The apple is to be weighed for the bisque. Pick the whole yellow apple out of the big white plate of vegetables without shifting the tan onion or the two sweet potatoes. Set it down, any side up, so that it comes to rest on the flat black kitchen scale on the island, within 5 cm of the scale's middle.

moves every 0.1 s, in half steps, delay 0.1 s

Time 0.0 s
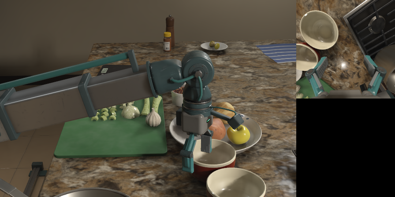C524 R528637462502600492451494413096e502586467

hold
R506498515502498499500
R515496539502494496500
R528492574502490493500
R542490606506484491500
R552488631506482488500
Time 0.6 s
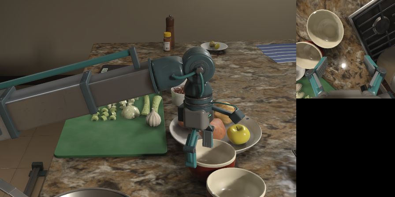C524 R531636470506600493455496411096e504585474

R559490648506480488500
R564490657506480488500
R564492662508478487500
R566496661506478485500
R566500661506478485500
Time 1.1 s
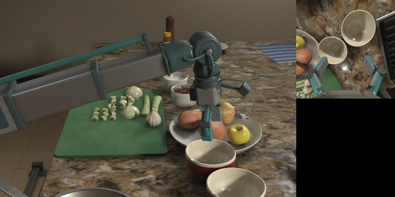C524 R544634500515599499468503405096e511584497

R566504661506480485500
R567510662505480486500
R568516659505480486500
R569526658504480485500
R568542649505480484500
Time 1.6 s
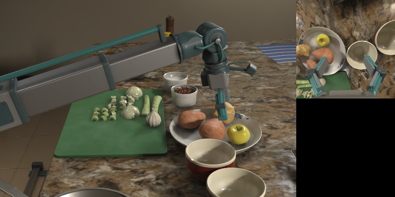C524 R557636532524597504482508402096e520586523

R565558636505480484500
R556568608504480485500
R545576576503484488500
R529562546503488490500
R514540522
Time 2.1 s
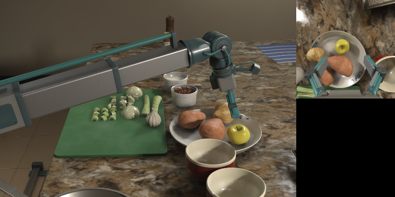C524 R568649552531594509495511401096e527598539

R506518508
hold
hold
hold
R501502502
R503516510498500497500
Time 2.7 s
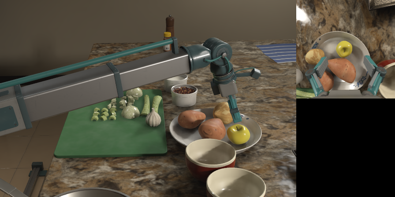C524 R568651553533594510496512401096e527601539

R507536520495498496500
R511558524492496493500
R517572522491496492500
R519576516493496490500
R517574510494498492500
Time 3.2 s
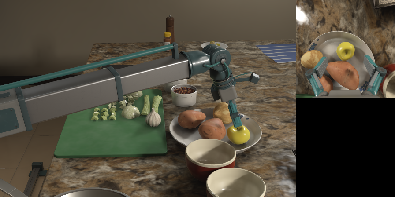C524 R570660557536593507498508400096e527610544

R516566505496498495500
R514558505
R512546503
R510536503
hold
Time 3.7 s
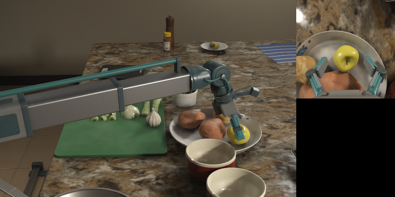C524 R573672558538592506499506400096e529620545

R503512500
hold
R500502500500500500472
hold
hold
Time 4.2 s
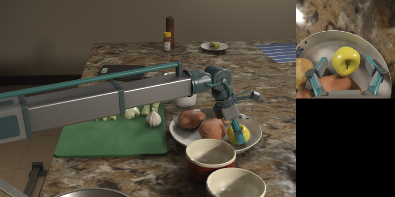C524 R574674558538592506499506400094e529622546

hold
hold
hold
hold
R500500500500500500494
hold
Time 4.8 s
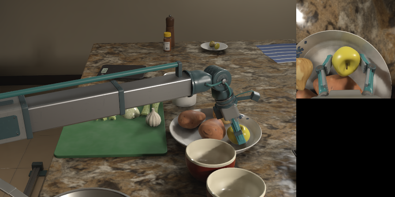C524 R574674558538592506499506400072e529622546

hold
hold
hold
R504484502
R508466504
R513438508
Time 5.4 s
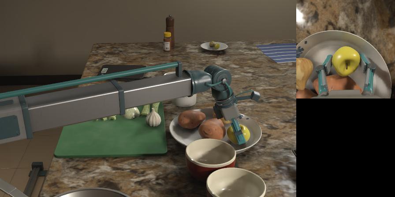C524 R574672558538592506499506400071e529620546

R515416514
R512394526500498500500
R504380545502494499500
R481384574502488499500
R457398603503484498500
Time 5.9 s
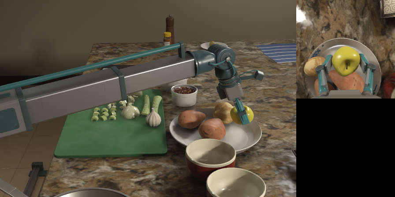C524 R576653564538592507502507400071e531603551

R434424628503480498500
R416450641503480498500
R404472645503478498500
R400488646503478498500
R397496645505478496500
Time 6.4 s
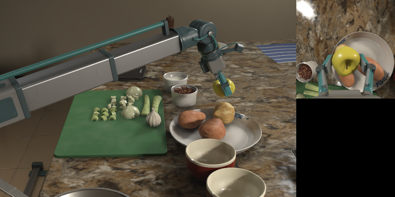C524 R560643591539591514516508402071e517595571

R397500645505478496500
R395500647505480496500
R395500647505480496500
R395498647505480496500
R397498645504478495500
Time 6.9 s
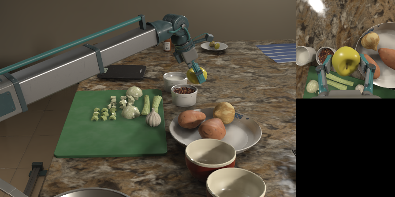C524 R540643620538590522530510405071e499595592

R397498645504478495500
R397500645504478495500
R397500645504480495500
R397498645504480495500
R397498645504480495500
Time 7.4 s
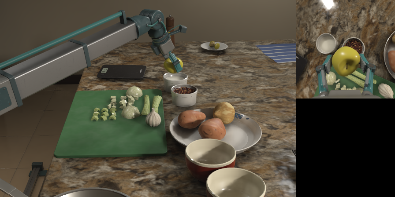C524 R520643649538588529543511410071e481596614

R395498647504480495500
R395498647505478494500
R395498647505478494500
R395498647505478494500
R395500647505480494500
